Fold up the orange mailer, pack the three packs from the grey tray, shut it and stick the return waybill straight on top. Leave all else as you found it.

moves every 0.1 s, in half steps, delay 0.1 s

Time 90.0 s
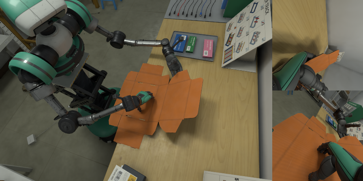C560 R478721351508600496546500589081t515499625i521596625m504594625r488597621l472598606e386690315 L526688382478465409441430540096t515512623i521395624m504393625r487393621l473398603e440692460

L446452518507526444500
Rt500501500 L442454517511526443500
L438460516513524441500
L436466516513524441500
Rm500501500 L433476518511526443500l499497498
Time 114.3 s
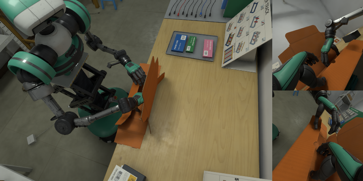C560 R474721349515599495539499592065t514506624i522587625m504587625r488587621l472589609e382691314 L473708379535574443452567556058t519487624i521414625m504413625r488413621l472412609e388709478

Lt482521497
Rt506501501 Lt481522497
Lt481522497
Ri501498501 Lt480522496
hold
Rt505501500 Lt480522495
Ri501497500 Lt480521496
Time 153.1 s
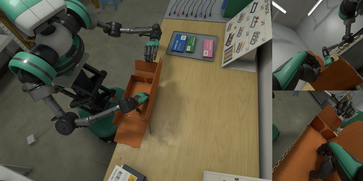C560 R475721349514599495539499592065t515507625i521587626m504587625r488587621l472589609e382691313 L491687407485564424521577561004t516457619i521440623m504435624r488431622l472429610e432691489

Lm500499500
Rt501502500 L502502498
hold
hold
hold
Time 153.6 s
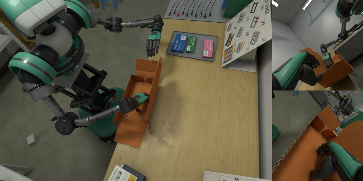C560 R475721349514599496538499592065t515507624i521587625m504587625r488587621l472589609e382691313 L494685415488572431524569568028t514474624i521432625m504432625r488431622l472429610e435687493

L504504499
Ri501502500
L504504499
hold
Rt502503500
L504502499
hold
Rt502503501 L495536513500496502500
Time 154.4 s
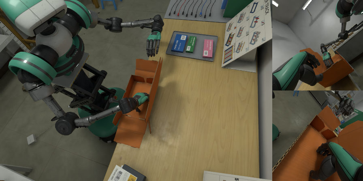C560 R475721349514599496538499592065t515507624i521587625m504587625r488587621l472589609e382691313 L494686415488572431524569568028t514474624i521432625m504432625r488431622l472429610e435687493

L484582529500492502500
Ri500501501 L479602522500492500500
L485582495e469520504
L486542465
Rt502504500 L487510451
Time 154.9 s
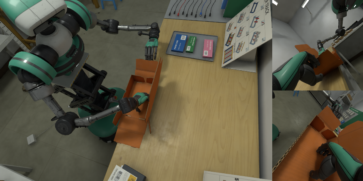C560 R475721349514599496538499592065t515507625i521586626m504587625r488587621l472589609e382691313 L490703416491571431521570569028t514474624i521431625m504432625r488431622l472430610e426692495

L485488442
L485480440
L484482436
Ri501501499 L484490436
Rt503504500 L484498434502500500500
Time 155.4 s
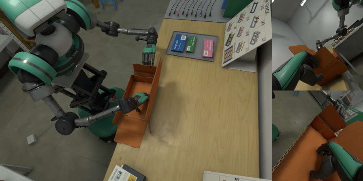C560 R475721349514599496538498592065t515507624i521587626m504587625r488587621l472589609e382691313 L485699401491572431521569569027t514474624i521432625m504432625r488431622l472430610e427694490

L486500436506500499500
L489510443517498495500
Ri501500501 L493520454530500492500
Rt503505501 L503528466539500489500
L513532474541500488500i501499500
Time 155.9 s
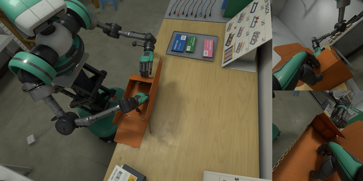C560 R475721349514599495538499592065t515507624i521587625m504587625r488587621l472589609e382691313 L483702389494583445524555580027t515474624i521432625m504432625r488431622l472430610e432692486

L514538480542498486500
L509542485542500486500
L502544488543500488500
Ri500499501 L500548490543500490500
L501538494530500492500i499502500
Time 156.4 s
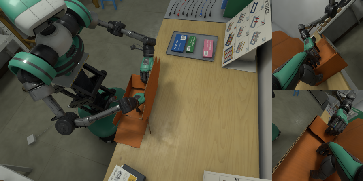C560 R475721349514599495538499592064t515507625i521587625m504587625r488587621l472589609e383691313 L484712387504597477528521594029t514475624i522430625m504431625r488431622l472430610e440687482

L502522498515500495500
Rt503505500 Lm500502500
Li500502500
Ri501499500 Li500502500
Li500503500
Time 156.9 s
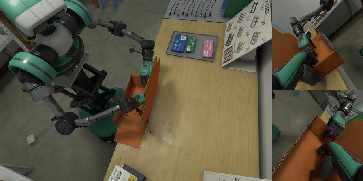C560 R475721349514599496538499592064t515507624i521587626m504587625r488587621l472589609e382691313 L484714387507598484528514595028t514475624i521431625m504431625r488431622l472430610e441686481

Lt501496500i500501500m500501500r500505500l500504500
L504502501t501495500r500506500l500505500
Ri500498501 Lt500495500r500506500l500506500
Lt501492498i500506499m500503499r500502499l500503500
Lt502479493i500513497m500507498r500505498
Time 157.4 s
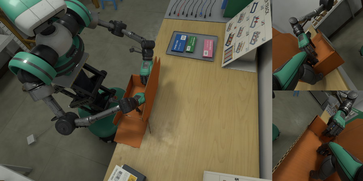C560 R475721349514599496538499592065t515507624i521587626m504587625r488587621l472589609e382691313 L484714387507598484528514595025t515472625i521432626m504432625r488434622l472436610e441686481

Lt504469486i499518494m500510496r500506498
Ri501498500 Lt503470487
L502500498t503470487i499517494m500508497l500502500
Li500516495r501504499
Rt503507500 L502498498m501507498r501505499
hold
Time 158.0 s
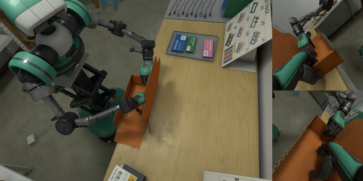C560 R475721349514599496538499592065t515507624i521587625m504587625r488587621l472589609e382691313 L484714387507598484528514595016t515468623i521437625m504436624r488437622l472438610e441686481

L502496498
Rt503507500i500498500 L502494500
L504492501
hold
L504488501t504469487i499518494m500509497r500506498
Ll501502500
